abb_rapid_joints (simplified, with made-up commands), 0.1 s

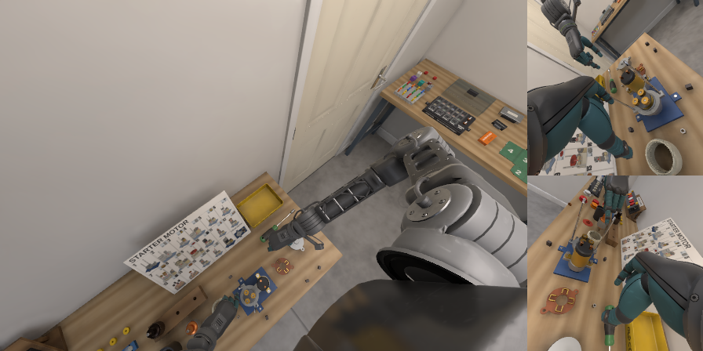R joints 11 62 -80 115 11 -21 19, 219 -160 173, 0 0 -100, 46 89 0, 36, tips 15 12 125, 15 81 126, 6 44 74, -10 40 66. L joints -19 47 -41 114 -130 34 114, 225 124 178, 23 -4 -97, 3 100 -4, 60, tips 15 4 124, 15 -98 126, 6 -44 74, -10 -41 66. Torso joints 744. Base. Camera 200 -46 1026, 28 -32 -90, -75 -66 0
T_ROB_R: MoveAbsJ [11.3,61.9,-79.5,115.1,10.9,-21.1,19.4], v10, fine, tool0;
T_ROB_R: g_MoveTo 35.5;
T_ROB_R: Set_thumb [15.0,12.0,124.6];
T_ROB_R: Set_index [14.8,81.4,125.6];
T_ROB_R: Set_middle [6.5,43.6,74.0];
T_ROB_R: Set_ring [-9.8,40.1,65.7];
T_ROB_L: MoveAbsJ [-18.8,46.7,-41.1,114.0,-130.3,33.8,113.6], v10, fine, tool0;
T_ROB_L: g_MoveTo 59.7;
T_ROB_L: Set_thumb [14.7,4.0,124.4];
T_ROB_L: Set_index [15.2,-97.7,125.7];
T_ROB_L: Set_middle [6.4,-43.8,74.2];
T_ROB_L: Set_ring [-9.9,-40.6,65.7];
Set_torso [743.6];
Set_base [0.0,0.0,0.0];

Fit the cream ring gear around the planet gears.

T_ROB_R: g_MoveTo 35.2;
T_ROB_R: Set_thumb [14.9,11.4,124.6];
T_ROB_R: Set_index [14.8,81.2,125.6];
T_ROB_R: Set_middle [6.5,43.9,73.6];
T_ROB_R: Set_ring [-9.8,40.1,65.8];
T_ROB_L: MoveAbsJ [-18.4,47.2,-40.1,111.1,-126.9,32.8,113.2], v150, fine, tool0;
T_ROB_L: g_MoveTo 59.3;
T_ROB_L: Set_thumb [14.8,4.1,124.4];
T_ROB_L: Set_index [15.3,-97.7,125.8];
T_ROB_L: Set_middle [6.4,-43.7,74.3];
T_ROB_L: Set_ring [-9.9,-40.6,65.8];
Set_base [0.0,-0.2,0.0];
